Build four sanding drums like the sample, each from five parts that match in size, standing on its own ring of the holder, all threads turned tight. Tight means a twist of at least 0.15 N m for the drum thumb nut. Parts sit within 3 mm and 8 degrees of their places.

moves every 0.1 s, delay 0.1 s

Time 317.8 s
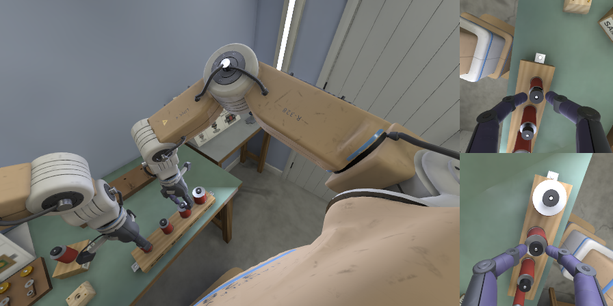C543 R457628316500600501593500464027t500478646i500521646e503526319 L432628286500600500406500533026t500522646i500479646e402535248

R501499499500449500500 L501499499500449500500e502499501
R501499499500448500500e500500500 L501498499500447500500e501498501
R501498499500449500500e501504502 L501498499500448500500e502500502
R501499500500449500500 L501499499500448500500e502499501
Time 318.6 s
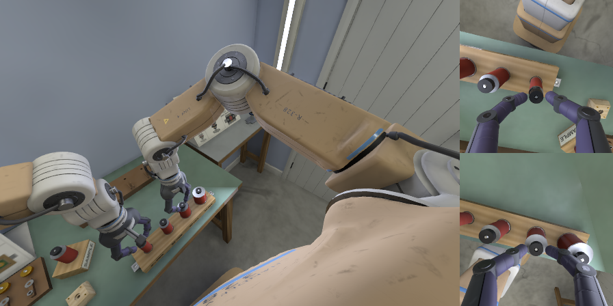C543 R457628316499600500535500594027t500478646i500521646e503526320 L432628286500600500468500405026t500522646i500479646e403535248

R501499499500452500500 L501498499500452500500
R501498499500470500500 L501499498500470500500
L500499499
hold
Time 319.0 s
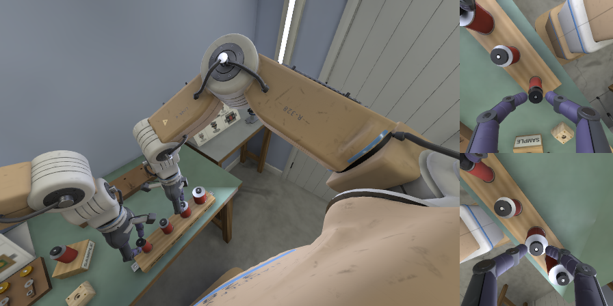C543 R457627316500600500480500598027t500478646i500521646e502523317 L432628286500600499524499403026t500522646i500479646e402537248

hold
Rt500505500i500495500 Lt500495500i500505500
hold
R501499499t500505500
Rt500501500i500495500 Lt500495500i500502500
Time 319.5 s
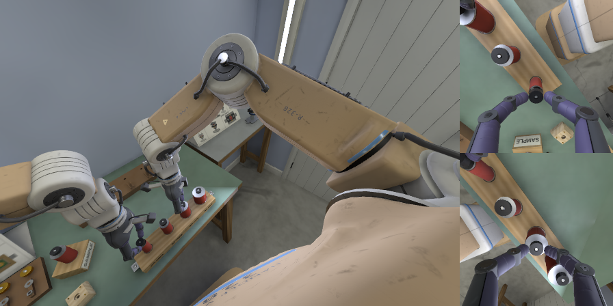C543 R457627316499600500480500598023t500480646i500520647e502523317 L432628286500600499524499403022t500520646i500480647e402537248

Rt500503499i500496499 Lt500498499i500504498
Rt500506498i500491497 Lt500495498i500510497
Rt500510496i500487495 Lt500493497i500514495
Lt500492497
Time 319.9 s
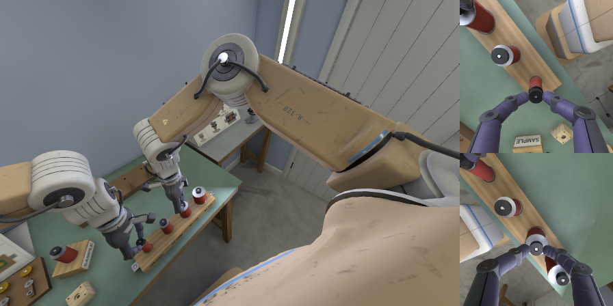C543 R457627316499600500481500598018t500482646i500517647e502523317 L432628286500600499524499403018t500517646i500483646e402537248

R501499499500503500500t500510496i500487495 L501499499500503500500t500491497
R501499499500521500500 L501499499500522500500
R501499499500541500500t500509497 L501498499500542500500
R501499500500551500500 L500498499500551500500e505488502
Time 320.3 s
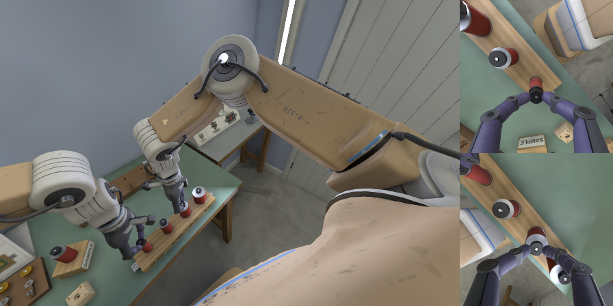C543 R457627316500600500494500600017t500484646i500517646e502523318 L432628286500600499510499401016t500517646i500484646e403537248

R501499500500552500500 L501499500500552500500
R501500499500552500500 L501499499500552500500
R502500499501551500500 L501498499500551500500
R502499499501552500500 L501498499500552500500e506488501
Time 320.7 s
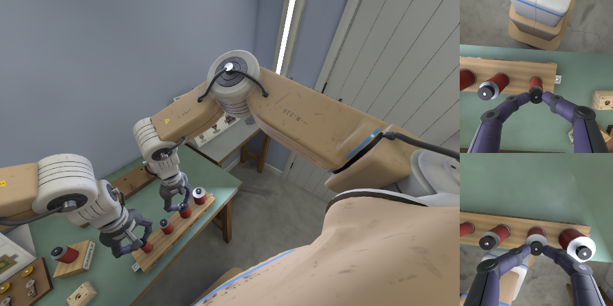C543 R457628316499600500566501575017t500483646i500516646e504529321 L432629286499600500437499422016t500516646i500484646e404533249

R502499499500552500500 L501499500500552500500
R502499500500553500500 L501499500500553500500
R502500500500551500500 L501498500500552500500e508489502
R501500499500552500500e499508500 L501498499500553500500
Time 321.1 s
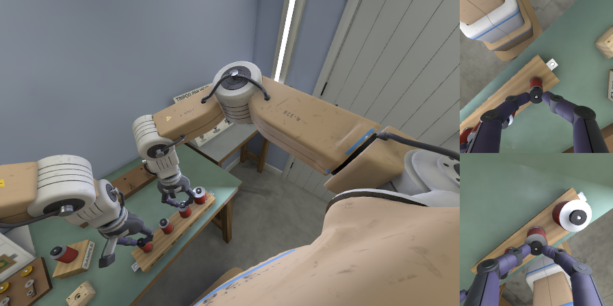C543 R457628316500600500600500507016t500483646i500516646e505534323 L432628287499600500401499489016t500516646i500484646e407527249

R502500499500552500500 L502499499500553500500
R502500499500553499500e497502497 L502499499500553500500e503497501
R501500499500552499500e496498496 L502498499500552500500e499501500
R501499499501552500500 L501499499500553500500
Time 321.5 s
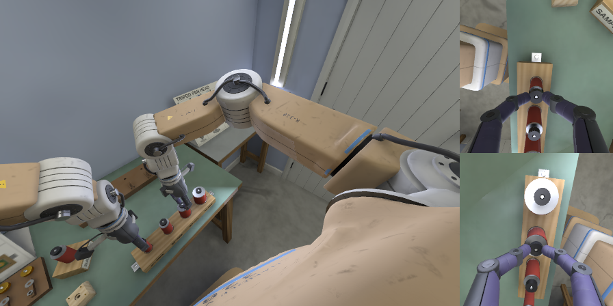C543 R457628316500600500575500434016t500484646i500516646e505536324 L432628286500600500423500564016t500516646i500484646e409523249

R502500499500552500500e498501499 L501499499500553500500e502501501
R502500499500552500500 L502498499500552500500e499501500
R501499499500553500500e498501498 L501499499500553500500e498503500
R502500499500552500500e498499497 L501499499500553500500
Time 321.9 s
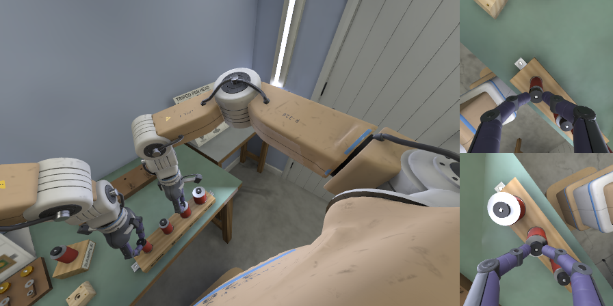C543 R457628316501600500506500400015t500484646i500516646e505536323 L432628286500600500492500600016t500516646i500484646e409523249

R502500499500552500500 L501499498500552500500e500501500
R502500499500552500500e499503500 L501499498500552500500e498503500
R501500499500551500500 L501499499500552500500e500502501
R501499499500552500500e499501499 L501499499500553500500e500503501
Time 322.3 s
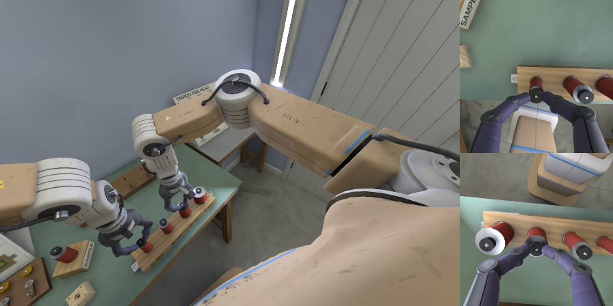C543 R457628316501600500433500426015t500484646i500516646e505536323 L432628286501600500565500576016t500516646i500484646e409523249

R501500499500552500500e499500500 L501499499500552500500
R501500499500552500500e500501500 L501499498500553500500e499501500
R501500499500549500500e499501500 L501498498500549500500
R501500499500530500500 L501499499500530500500e500503501
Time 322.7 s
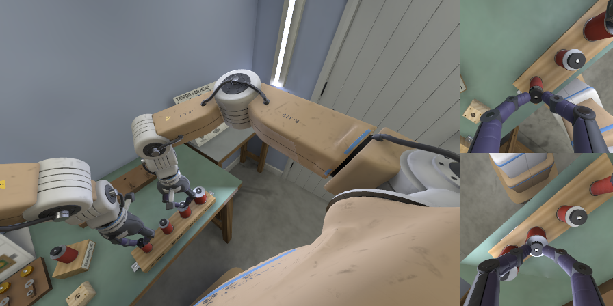C543 R457628316501600499400500495015t500484646i500516646e505536323 L432628286500600500600500506016t500516646i500484646e409523249

R501499499500511500500 L501499499500512500500
hold
hold
Rt500506498i500490497 L501499499500499500500t500494498i500510497
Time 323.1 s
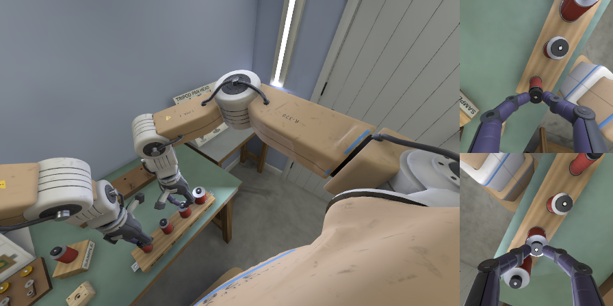C543 R457628316501600499403501522015t500484646i500516646e505536323 L432628286500600500598499478016t500516646i500483646e409523249

R502500499500495501500t500502499i500497499 L501499499500495500500t500498499i500503499
R502500499500477501500t500499500i500501500 L501499499500477500500t500501500i500499500
R501500499500459500500t500497500i500503500 L501499499500459500500t500503500i500497500
R501500499500450500500t500496500i500503500e495489494 L500499499500450500500t500504500i500497500
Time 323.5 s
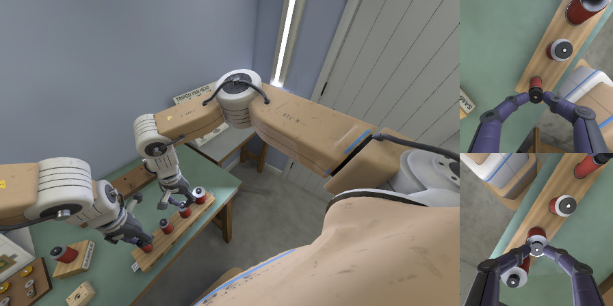C543 R457628316500600499401500515017t500484646i500517646e505536324 L432628286501600499599499486017t500516646i500482647e408524249

R501499499500447500500 L500499499500448500500
R501498499500447500500 L501498499500447501500i500498500
R501498499500448500500t500498500 L502499499500447501500t500502500i500499500
R501498499500449500500 L501499500500448501500
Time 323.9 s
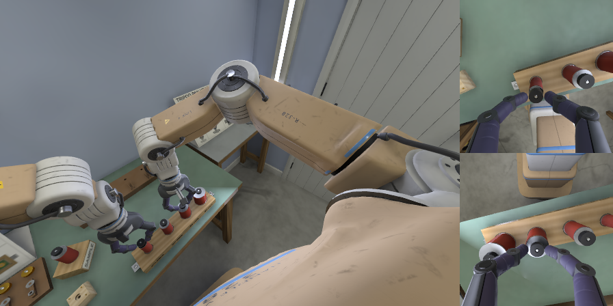C543 R457629316501600500424500435024t500480646i500521647e504532322 L432629286501600500575500566024t500520646i500479647e405530249

R501498499500448500500 L500498499500448500500
R501499499500448500500 L500498499501448500500
R501499499500448501500i500501500e499499498 L501499499500448501500
R501499498500449501500 L501499499500448500500e502502501
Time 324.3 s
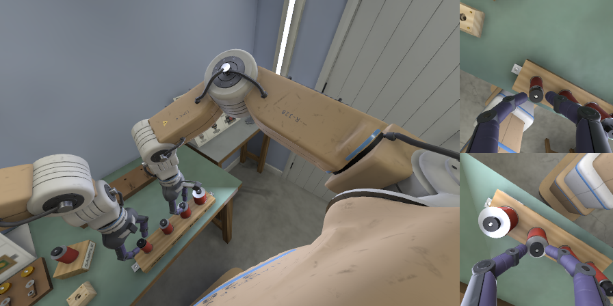C543 R457629316501600500482500402026t500478646i500521647e502527319 L432629286501600500516500599026t500522646i500479647e402535248

R501498499500449500500e500501500 L501499499500448500500
R501498499501448500500e500505502 L501498499500447500500e501500500
R501500499500448500500 L501499498500447500500e502500501
R501499499500448500500e499500499 L501498499500447500500e502499501
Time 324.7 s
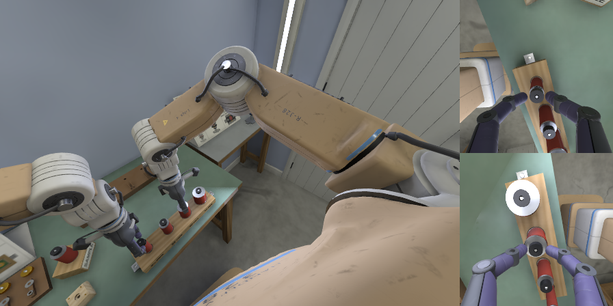C543 R457628316500600501564501423027t500478646i500522647e503527320 L432628286500600500433500574026t500522646i500479647e402535248

R501498499500447500500e501503502 L500499499500447500500e501502501
R501499499500447500500 L500499499500447500500e502500501
R501499500500448501500e500500500 L501499499500447500500
R501499499500448500500e501504502 L501498498500447500500e501501501
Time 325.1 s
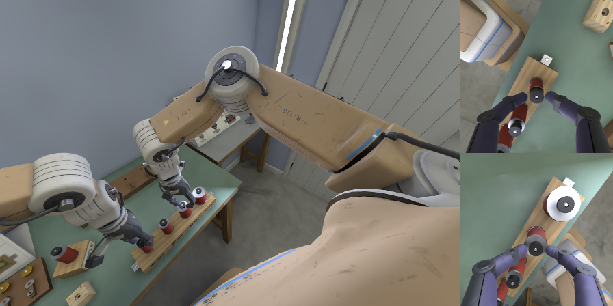C543 R457628316500600500600500492027t500478646i500522647e503526319 L432628286500600500400500504026t500522646i500479647e403535248

R501499499500448500500 L501498499500448500500e502499501
R501499499500449500500e499501499 L501499499500448500500e502498501
R501498499500448500500e501504502 L501499499500448500500
R501498499500447500500e500504502 L501498499500447500500e501500500
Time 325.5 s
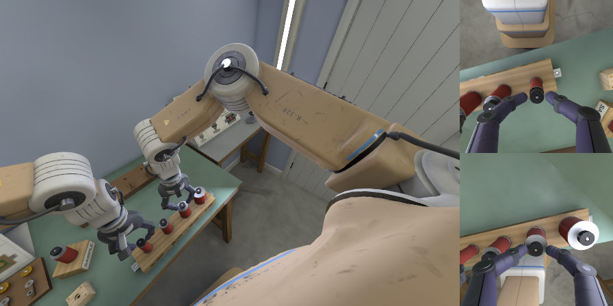C543 R457628316499600500582500557027t500478646i500522647e503526319 L432628286500600500421500439026t500522646i500479647e403535248

R501499499500448500500 L501499499501447500500
R501499499500449500500 L501499499501448500500e497506499
R501499499500451500500 L500499498500450500500e500502500
R501498499500469500500 L500498499500469500500
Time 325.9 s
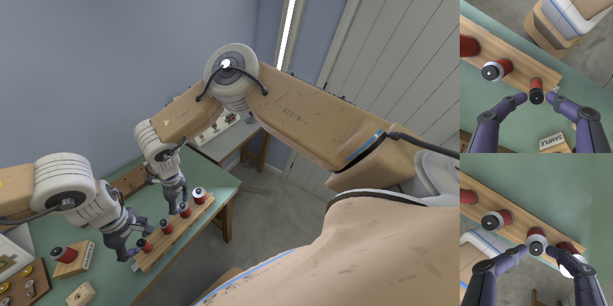C543 R457629316500600500518501598027t500478646i500522647e503525319 L432629286500600500488500401026t500522646i500479647e402537248

L500498499500490500500
hold
L501499499
Rt500504500i500495500 Lt500496500i500505500
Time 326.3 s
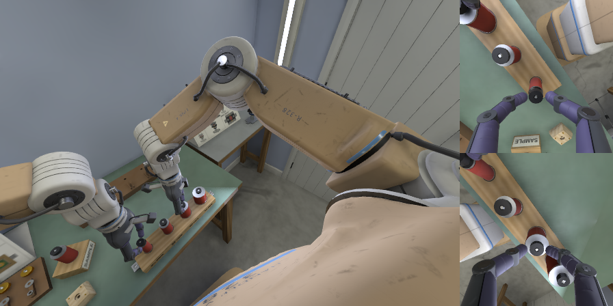C543 R457628316500600499480501598027t500478646i500522647e502523317 L432628286500600500526500403026t500522646i500479647e402536248

hold
Rt500504500i500495500 Lt500496500i500505500
Rt500504500i500495500 Lt500496500i500505500
Rt500502500i500500499 Lt500498500i500504499
Rt500502499i500495498 Lt500496498i500508497
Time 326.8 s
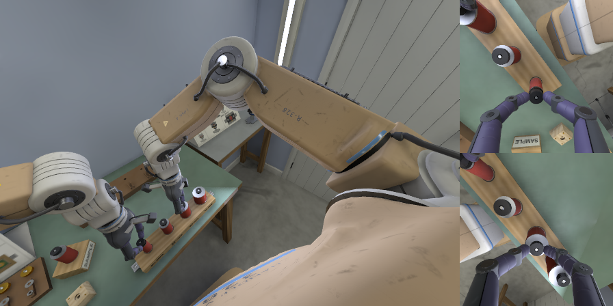C543 R457628316500600499481501598019t500482646i500518647e502523317 L432628286500600500525500403019t500518646i500482647e403536248

Rt500505498i500490496 Lt500493497i500513495
Rt500508497i500486495 Lt500492497i500513495
R501499499500503500500 L501498499500503500500t500491497i500513495
R501499499500521500500t500508497 L501498499500522500500e505492502
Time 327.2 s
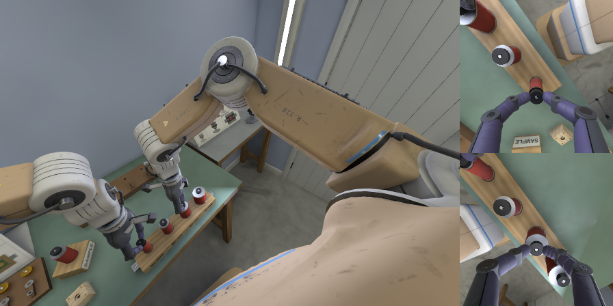C543 R457628316500600499481501598017t500483646i500517646e502523317 L432628286500600500525500403017t500517646i500484647e403536248

R501499499500541500500 L501498499500542500500
R501499499500550501500 L501499499500550500500i500513495
R501499499500552500500 L500499499500552500500
R500499499500552500500 L500498499500552500500e505489501
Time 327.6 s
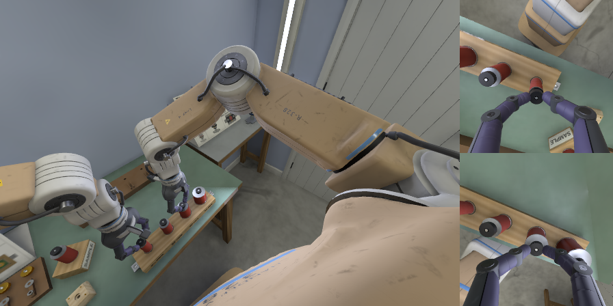C543 R457628316499600499532501595017t500483646i500516646e503527320 L432628286500600500474500404016t500517646i500484646e404532249

R500499499501553500500 L500499499500553500500
R501498499500551500500 L501499499500552500500
R501499499500552500500 L501499499500554500500e508488502
R500499499500553500500 L500499499500554500500
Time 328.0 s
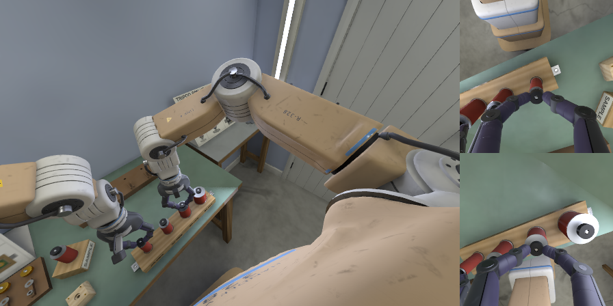C543 R457628316499600500589501545017t500483646i500516646e505532323 L432628286500600500413500451016t500517646i500484646e406528249

R501499499500552500500 L500498499500552500500
R501499499500551500500e498507499 L501499499500551500500e504497501
R501499500500552499500 L501499500500553500500
R501499500500552499500e497502497 L501498500500553500500e501501501
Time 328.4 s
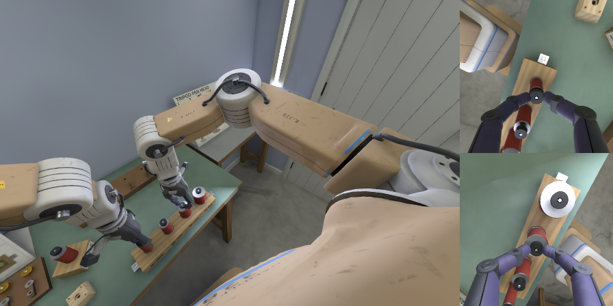C543 R456628316499600500591501458017t500483646i500516646e505536324 L432628286500600500407500538016t500517646i500484646e409524249

R501499500501552500500e497498497 L501499499500552500500e498504500
R501499499501552500500 L501499499500552500500
R501499499500553500500e498501498 L501499500500553500500e501501501
R502499500500552500500e498498498 L501499500500553500500e499504501
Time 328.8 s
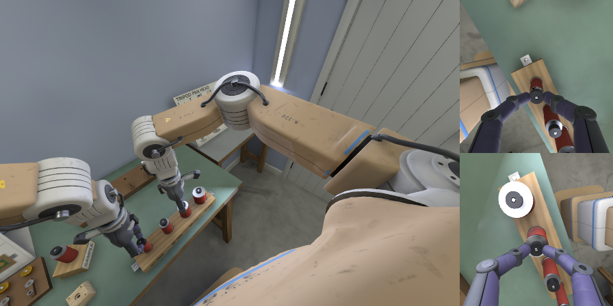C543 R456628316500600501543501410017t500483645i500517646e505537323 L432628286500600500454500589016t500517646i500484646e410523250

R502499500500552500500e498499499 L501499499500554500500e499503500
R501499499500551500500e499501499 L501499499500552500500e500503501
R502499499500552500500e499502499 L502499499500552500500
R502499499500552500500e499501499 L502499499500553500500e501501501
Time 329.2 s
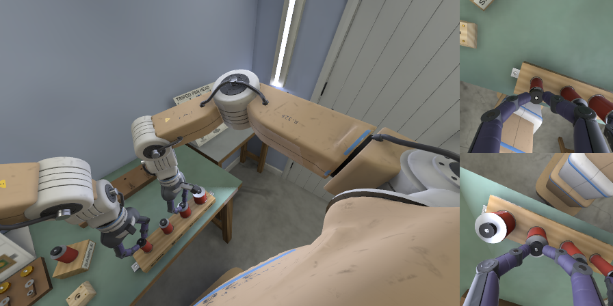C543 R457629316501600500458501409017t500483645i500516646e504536323 L432628286500600500540500591016t500517646i500484646e409524249

R502499499500552500500e499502500 L501498499500552500500e499502500
R501499500500553500500e499502500 L501499499500553500500e499502500
R502499499500551500500e500501500 L501499499500552500500e500503501
R502499499500552500500e500502500 L501499499500553500500
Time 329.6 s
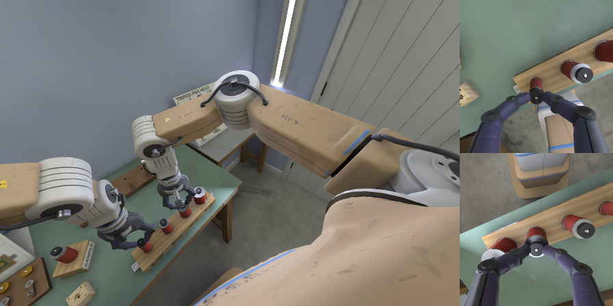C543 R457629316501600500406501466017t500483645i500517646e505537323 L432629286500600500594500535016t500517646i500484646e409523249

R502499499500548500500e500500500 L501499499500549500500e499502500
R502499499500531500500 L501499498500531500500
hold
hold
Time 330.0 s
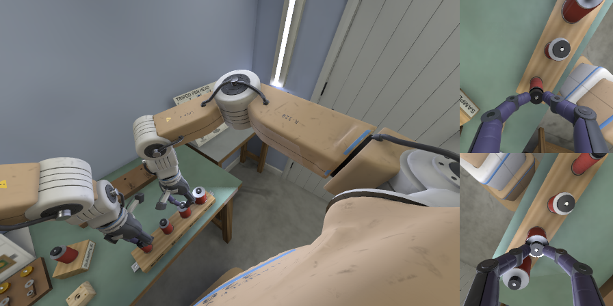C543 R457629316501600499402501522016t500484645i500517646e505536323 L432629286500600500598500479016t500517646i500484646e409524249

L501499499500500500500t500495498i500509497
Lt500497499i500505498
Rt500506498i500491497 Lt500498499i500504499
Rt500502499i500497499 Lt500499500i500502500
R501499499500496500500t500499500i500501500 L501499499500496500500t500501500i500499500
R501499499500478500500t500497500i500503500 L501498499500478500500t500503500i500498500
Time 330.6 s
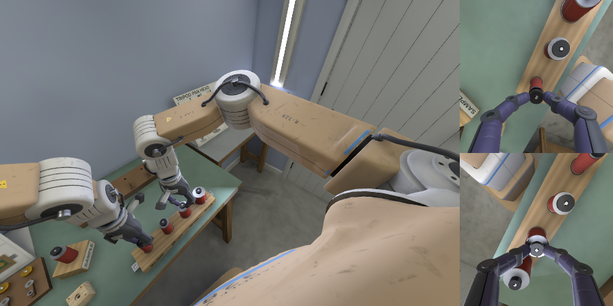C543 R457629316501600499402501521018t500483645i500518646e505537323 L432629286500600500598500480018t500518646i500483647e409524249

R501498499500458500500t500497500 L501499499500460500500t500504500i500497500
R500498499500449500500t500497500i500502500e496488495 L500499499500451500500
R500498499500447501500 L501499499500449500500t500501500
R501498498500447500500i500501500 L501498499500449501500i500499500
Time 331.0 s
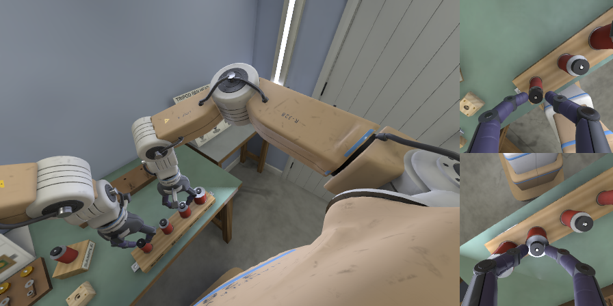C543 R457629316501600499405501470023t500480645i500520646e504533322 L432629286501600499596499529024t500521646i500480647e407527249

R501499498500447500500t500499500i500501500e495488492 L501498499500449501500
R501499499500447500500 L500499499500449500500t500501500i500499499
R501498499500448500500e498494496 L500499499500450500500
R501498499500448500500e499500499 L501499499500450501500i500499500
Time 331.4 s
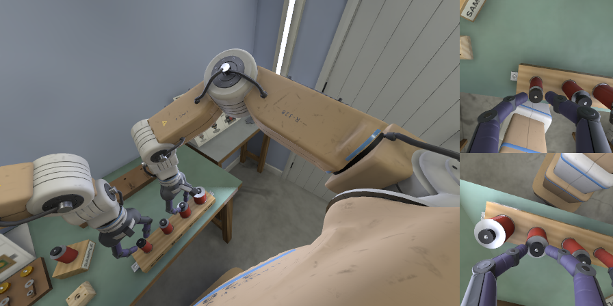C543 R457629316501600500465501406026t500479645i500521646e502528319 L432628286501600500539500592025t500521646i500479647e404532248

R501498499500448500500e500500500 L501499499500450500500
R501499499500447500500t500499500e500501500 L501498499500449500500e499504500
R500499499500446500500e500503501 L501498498500449500500
R501498499500447500500 L501499498500450500500e500499500
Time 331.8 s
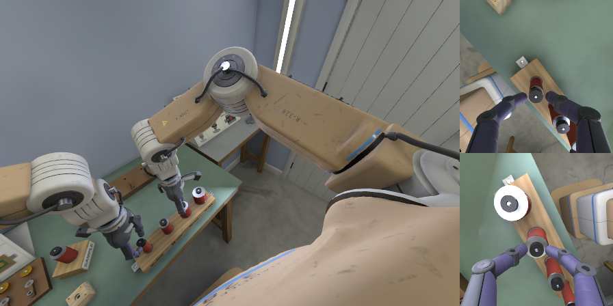C543 R457629316501600501543500410026t500478645i500521646e503527319 L432628286501600500465500594027t500522646i500478647e403535248

R501498499500447500500e500500500 L501499499500449500500
R501499499500447500500e501503502 L501498499500449500500e502499501
R501499499500447500500 L501499499500448500500
R501499499500447500500e500500499 L501499499500449500500e501499502
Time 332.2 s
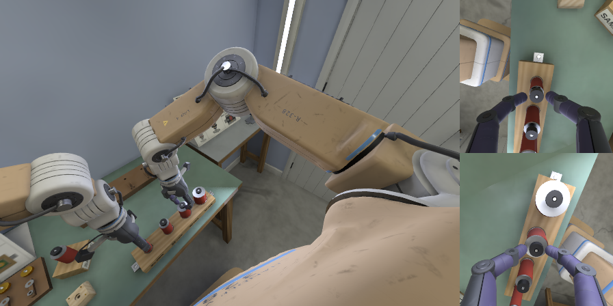C543 R457629316500600501591500459027t500478645i500521646e503527319 L432628286501600500414500551027t500522646i500478647e402535248

R501498499500446500500e501503502 L500499499500448500500
R501499499500448500500e501503502 L500498499500450500500e502499501
R501499500500451500500 L501499499500450500500
R501499499500469500500 L501499499500449500500e502499501
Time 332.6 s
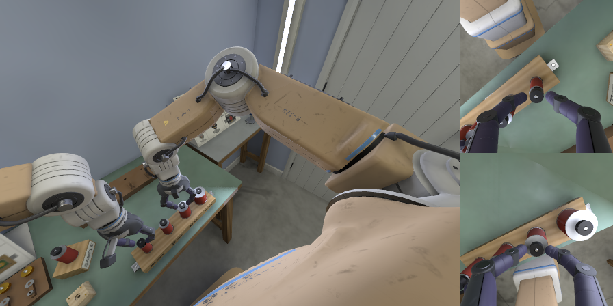C543 R457629316500600500589500545027t500478645i500521646e503527320 L432628286500600501405500467027t500522646i500478647e402535248

R501498499 L501499499500452500500
L501498499500471500500
L500498499500490500500
R501499499 L500499499
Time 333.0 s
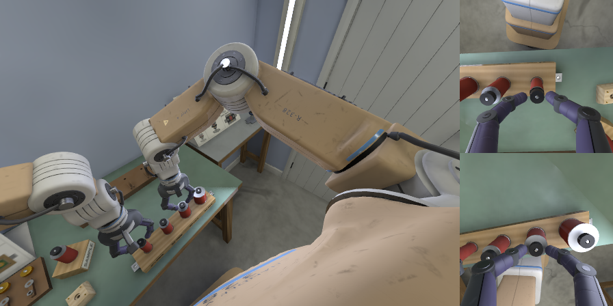C543 R457628316500600500579500561027t500478645i500521646e503526319 L432628286500600500437500422027t500522646i500478647e403536248

hold
Rt500504500i500496500 Lt500496500i500505500
hold
Ri500496500 Lt500496500i500505500
Rt500504500i500495500 Lt500496500i500506500
